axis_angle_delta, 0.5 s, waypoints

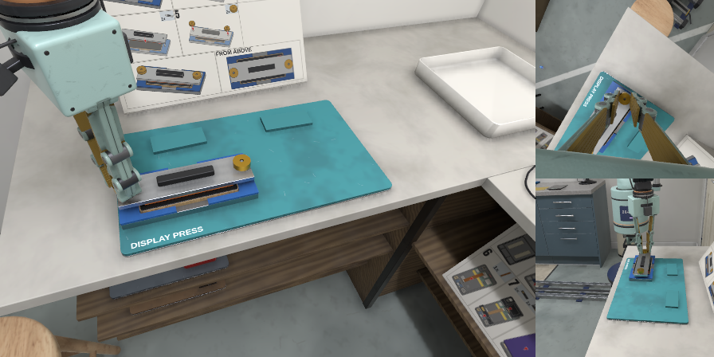R 891 195 73, 0 0 -100, -43 90 0, 27. Base. Camera 969 -193 461, 25 62 -74, 94 -33 5

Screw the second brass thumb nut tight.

position: 0.1 0.0 0.0; rotation: -0.09 0.35 0.93 0.5; gripper: 3.8
base: 0.0 0.0 0.0
